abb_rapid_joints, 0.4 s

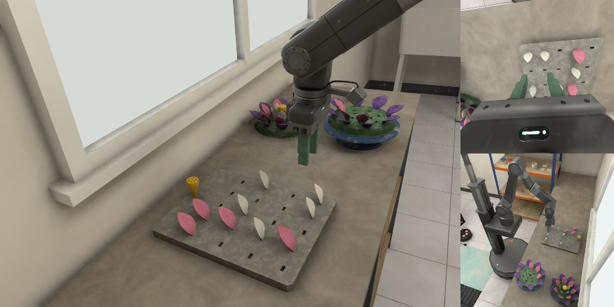R joints -2 31 96 0 52 3, 503 -55 165, 2 -1 -100, 3 100 -1, 41. Torso joints 469. Base. Camera 302 566 547, 46 -73 -50, -87 -49 -8
MoveAbsJ [-1.5,30.6,96.3,-0.5,51.6,3.3], vmax, fine, tool0;
g_MoveTo 40.8;
Set_torso [468.7];
Set_base [0.0,0.0,0.0];

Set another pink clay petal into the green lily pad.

MoveAbsJ [-16.3,33.0,97.7,-0.3,49.1,18.4], vmax, fine, tool0;
Set_base [0.1,0.0,0.0];
